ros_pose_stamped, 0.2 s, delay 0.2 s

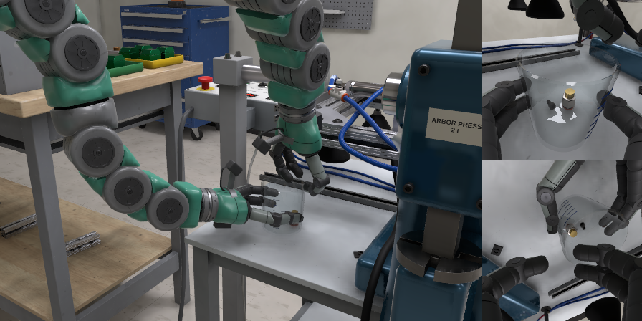R 819 -85 103, 27 12 -96, 20 96 18, 25, tips 0 -22 130, 12 19 130, -12 20 131. L 823 -36 41, 93 -30 -23, -31 -95 0, 74, tips 0 49 145, 12 -42 147, -12 -42 147. Camera 191 -585 445, 65 68 -35, 72 -69 0
right_pose: {position: {x: 0.8189, y: -0.0846, z: 0.1033}, orientation: {x: 0.113, y: 0.982, z: 0.077, w: 0.128}}
right_gripper: {position: 0.0252}
right_thumb: {thumb_x: 0.0000, thumb_y: -0.0224, thumb_z: 0.1296}
right_index: {index_x: 0.0115, index_y: 0.0195, index_z: 0.1303}
right_middle: {middle_x: -0.0115, middle_y: 0.0203, middle_z: 0.1311}
left_pose: {position: {x: 0.8232, y: -0.0359, z: 0.0414}, orientation: {x: 0.773, y: -0.123, z: 0.614, w: 0.097}}
left_gripper: {position: 0.0740}
left_thumb: {thumb_x: 0.0000, thumb_y: 0.0492, thumb_z: 0.1452}
left_index: {index_x: 0.0115, index_y: -0.0419, index_z: 0.1466}
left_middle: {middle_x: -0.0115, middle_y: -0.0420, middle_z: 0.1467}

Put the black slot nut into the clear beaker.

right_pose: {position: {x: 0.8184, y: -0.1384, z: 0.0891}, orientation: {x: 0.265, y: 0.954, z: 0.045, w: 0.134}}
right_gripper: {position: 0.0270}
right_thumb: {thumb_x: 0.0000, thumb_y: -0.0233, thumb_z: 0.1296}
right_index: {index_x: 0.0115, index_y: 0.0208, index_z: 0.1303}
right_middle: {middle_x: -0.0115, middle_y: 0.0215, middle_z: 0.1310}
left_pose: {position: {x: 0.8230, y: -0.0359, z: 0.0415}, orientation: {x: 0.774, y: -0.123, z: 0.614, w: 0.097}}
left_gripper: {position: 0.0594}
left_thumb: {thumb_x: 0.0000, thumb_y: 0.0432, thumb_z: 0.1451}
left_index: {index_x: 0.0115, index_y: -0.0364, index_z: 0.1463}
left_middle: {middle_x: -0.0115, middle_y: -0.0364, middle_z: 0.1465}
